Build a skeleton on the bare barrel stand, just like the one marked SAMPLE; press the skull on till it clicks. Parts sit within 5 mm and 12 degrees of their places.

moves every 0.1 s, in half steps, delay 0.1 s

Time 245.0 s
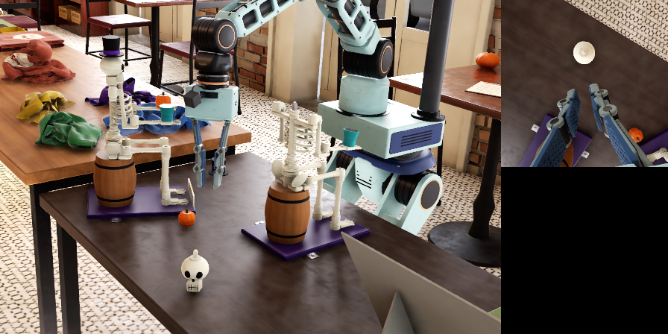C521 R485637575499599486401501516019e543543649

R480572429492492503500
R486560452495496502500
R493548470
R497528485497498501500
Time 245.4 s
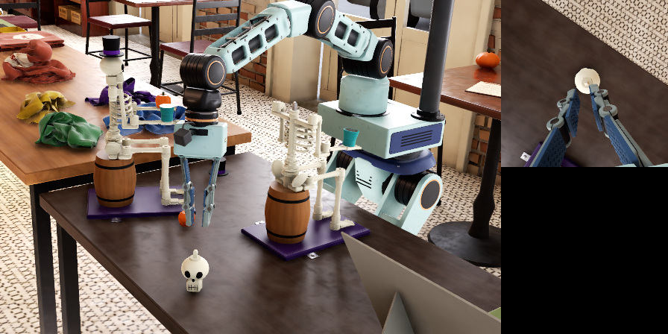C521 R481650562499599484401501511019e536562641

hold
hold
hold
R498522499499498502500
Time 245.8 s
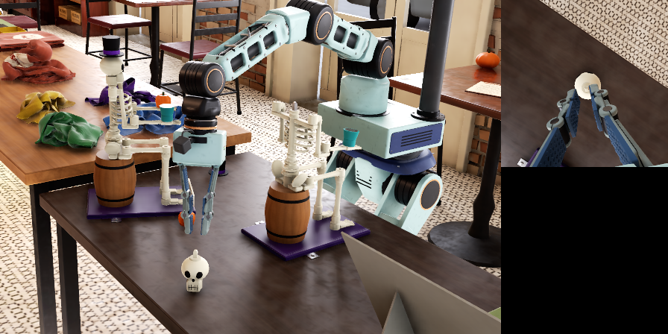C521 R481653561499598482400501510019e536565640

R496542498499496502500
R495552497499496502500
R496546494
R500538496
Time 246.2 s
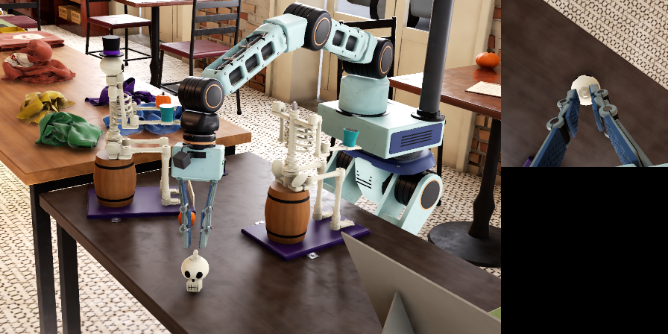C521 R480661560498598482400499507019e535568639

R500528496
R499512497
hold
R500500500499500502481
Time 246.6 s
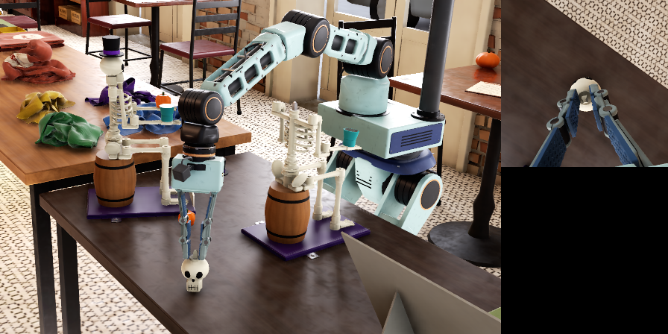C521 R480666559498598482400499507019e534572638

hold
R500502500
hold
hold
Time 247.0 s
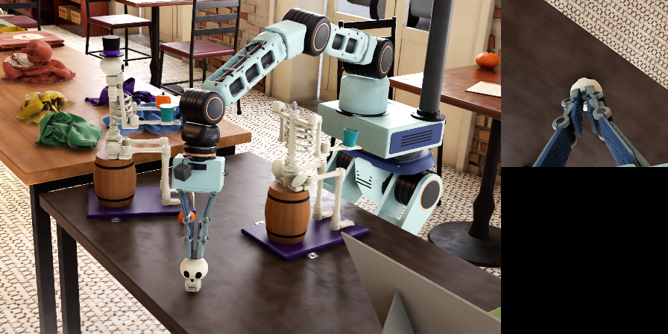C521 R480666559497598481400499507007e534571638

hold
hold
hold
R500480500500498500500
R500454500501496498500
